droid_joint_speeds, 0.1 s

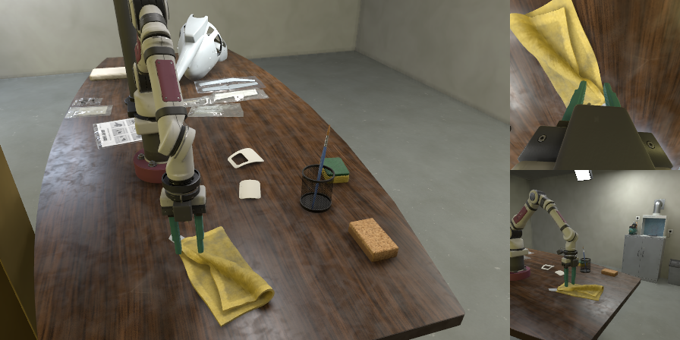R joints 87 44 92 -14 52 0, 24 -443 63, 0 1 -100, -98 19 0, 33. Camera -9 -1053 603, 23 82 -52, 96 -27 0

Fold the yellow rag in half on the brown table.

[-0.12, 0.70, -1.45, -0.20, 0.92, -0.91, 0.59]
